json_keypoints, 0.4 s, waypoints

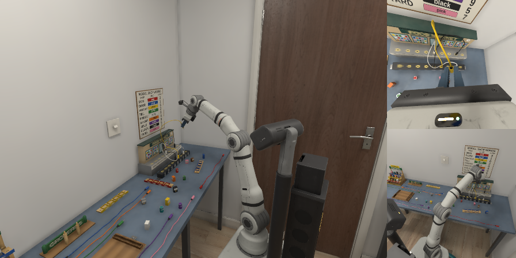R 642 -141 288, 61 -9 -79, 29 -90 33, 10. Base. Camera -205 836 622, 59 -76 -27, -79 -61 -1
{"arm": {"points": [569.7, -130.1, 383.1, 638.0, -127.7, 283.3, 646.7, -155.1, 293.2]}, "base": [0.0, 0.0, 0.000]}

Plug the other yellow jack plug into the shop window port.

{"arm": {"points": [613.9, -44.5, 281.6, 692.2, -19.6, 193.7, 698.0, -38.9, 195.7]}, "base": [0.2, 0.0, 0.000]}
